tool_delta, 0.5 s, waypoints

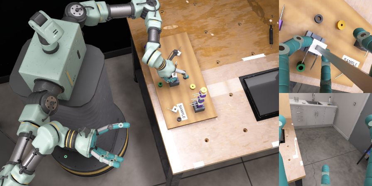R -88 1186 334, 98 7 -20, -21 35 -91, 142, tips 0 -82 147, 71 41 147, -71 41 147. L 143 1647 836, 51 86 2, 84 -49 -24, 54, tips 0 62 147, 29 -18 147, -8 -4 147. Camera 1749, -2 91 41, 100 2 0

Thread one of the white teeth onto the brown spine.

R500500500500500500500 L500500501500500500485t500500499i491504498m509498497
